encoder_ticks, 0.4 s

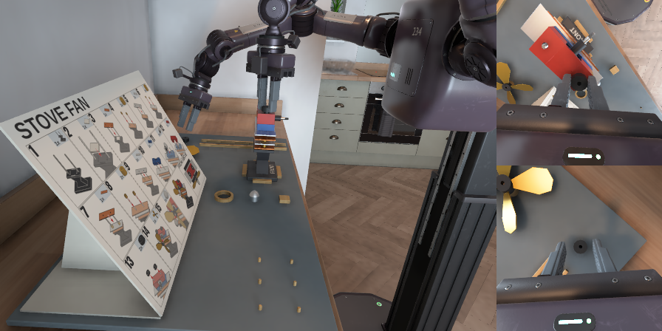R joints 102 29 -126 59 -41 27 -91, 707 -214 70, 30 30 -90, 70 -71 0, 40. L joints 142 9 -131 103 -48 44 -134, 457 32 206, 0 0 -100, -69 72 0, 24. Torso joints 775. Base. Camera 499 789 381, 0 -91 -40, -100 -2 5
3206,2381,616,2723,1585,2355,1011,40,3666,2145,563,3223,1497,2544,524,24,775,0,0,2048

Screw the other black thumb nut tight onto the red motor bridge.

3206,2381,616,2723,1585,2355,1011,40,3665,2150,564,3226,1500,2539,526,39,775,0,0,2048
